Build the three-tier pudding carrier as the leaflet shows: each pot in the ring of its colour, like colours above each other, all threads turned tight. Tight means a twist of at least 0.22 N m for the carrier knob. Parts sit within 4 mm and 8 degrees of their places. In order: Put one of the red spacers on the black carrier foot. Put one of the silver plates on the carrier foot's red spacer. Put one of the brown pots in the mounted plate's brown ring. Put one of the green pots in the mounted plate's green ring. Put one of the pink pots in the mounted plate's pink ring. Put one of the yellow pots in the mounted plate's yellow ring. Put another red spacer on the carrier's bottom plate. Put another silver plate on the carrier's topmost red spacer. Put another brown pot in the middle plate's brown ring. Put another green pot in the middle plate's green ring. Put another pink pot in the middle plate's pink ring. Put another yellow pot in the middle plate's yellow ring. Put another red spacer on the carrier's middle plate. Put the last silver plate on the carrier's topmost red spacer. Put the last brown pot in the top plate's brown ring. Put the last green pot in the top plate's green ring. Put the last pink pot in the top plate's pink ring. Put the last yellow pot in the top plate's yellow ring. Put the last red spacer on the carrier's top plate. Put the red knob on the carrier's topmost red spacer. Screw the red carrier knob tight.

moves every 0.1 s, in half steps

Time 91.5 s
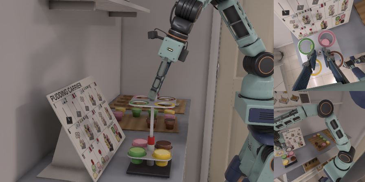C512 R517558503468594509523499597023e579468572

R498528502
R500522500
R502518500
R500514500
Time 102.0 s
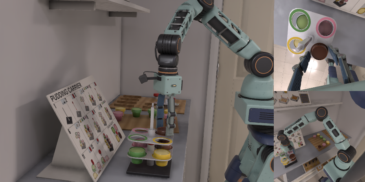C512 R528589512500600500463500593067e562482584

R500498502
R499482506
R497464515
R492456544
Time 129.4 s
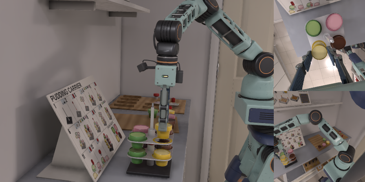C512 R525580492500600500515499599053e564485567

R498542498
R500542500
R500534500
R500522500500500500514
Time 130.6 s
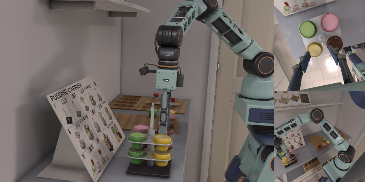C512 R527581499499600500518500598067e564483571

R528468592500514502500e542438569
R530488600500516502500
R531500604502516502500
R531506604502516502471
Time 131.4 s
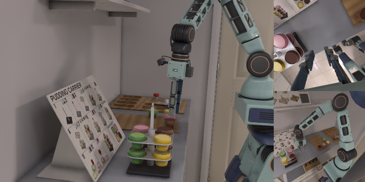C512 R540580544495600501541501591038e588460596

R531512604502516502500e563472522
R526512603504516499500
R525510605504516499500
R523510606502516502500
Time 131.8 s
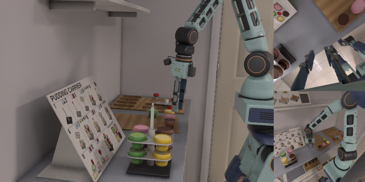C512 R546583567494600503552500585038e602454600

R523510608502516502500
R518510604502514502500
R514510605504516501500
R515510607504516501500
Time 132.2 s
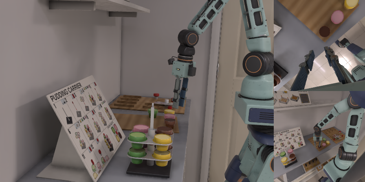C512 R550585590493600505562500579038e613452600

R513510608504516501500e518500517
R511510608502516502500
R509510608502516502500
R509510608504516501500
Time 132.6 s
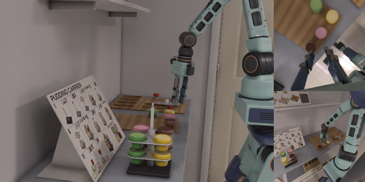C512 R552587614493600506571501570038e616452605

R507510609504516501500
R507510607504516501500
R505510609504516501500e499512547
R507510607504516501500e499514549
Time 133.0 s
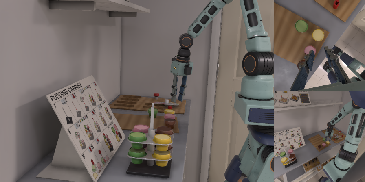C512 R553590637493599509579500561038e615454614

R507510609504516501500e499516547
R505508609505516503500e499516545
R505508607505516503500e499518547
R507510607504516501500e497522547
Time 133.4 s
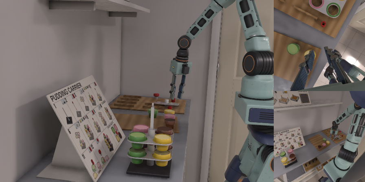C512 R555592661492599512586501551038e615458626

R507510607504516501500e497526547
R507508609504516501500e497526547
R507508607504516501500e497528547
R507510607504516501500e497532549
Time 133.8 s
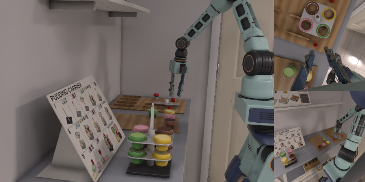C512 R557595685494599514591500541038e615464637

R507510607504516501500e497534547
R507510607504516501500e495538548
R507510607504516501500e495540548
R507510607504516501500e495544546
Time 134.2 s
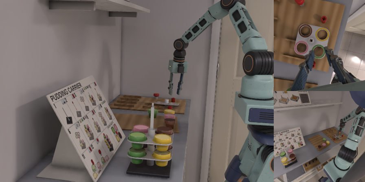C512 R558597708495598517596500529038e614473649

R507510609504516501500e493548546
R507510607504516501500e490550545
R505508597504516501500e489548539
R504508585504514501500e490548533
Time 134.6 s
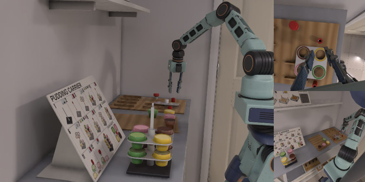C512 R560599730497598519598500517038e613485659

R502506563504510501500
R500504541504506501500
R500500518
hold
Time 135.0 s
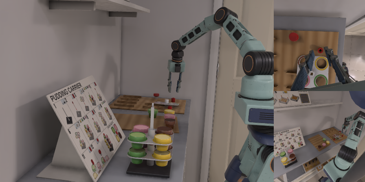C512 R560600738497598520599500514038e611491663

hold
hold
R500514500
R500528500
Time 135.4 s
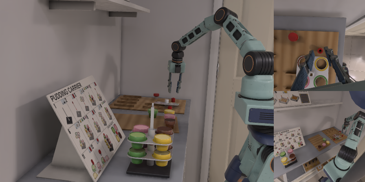C512 R561602738497598521599500514038e611491663

R500542500
R500544500
R500536500
R500526500
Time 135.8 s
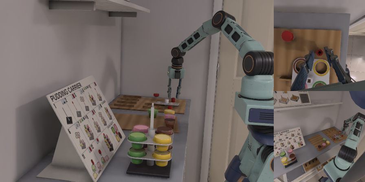C512 R561610738497598521599500514038e610495665

R500512500
hold
hold
R500500500500500500475
hold
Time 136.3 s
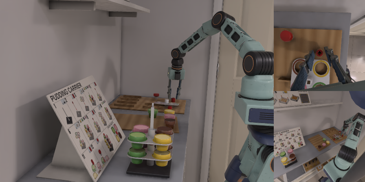C512 R561611738497598521599500514036e609496665

hold
hold
hold
hold
R498496500
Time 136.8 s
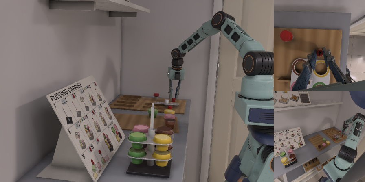C512 R561611738497598521599500514023e609496665

R497480496500498500500
R498460488500496500500
R493442463500488500500
R486436438500480500500e524438465
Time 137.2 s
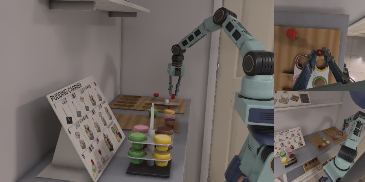C512 R560604735496598521598500518023e611490662

R480440418500476500500
R478452409498472498500
R475466403498468498500
R474470399498468498500
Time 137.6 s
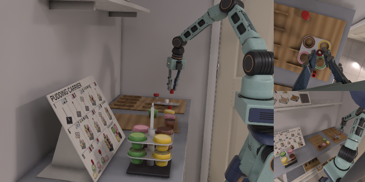C512 R555593715492598520592500538023e615476651

R473474395498468498500
R474476397498468498500e515464460
R474478397498466498500
R474478399498466500500
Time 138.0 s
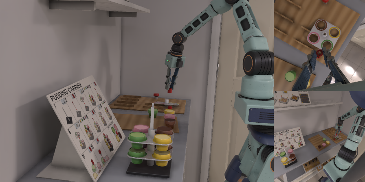C512 R549587693488598518580499560023e617466641

R473476395498468500500
R474476397498468498500
R474478399498468498500e509478464
R474478397498466500500e510482466
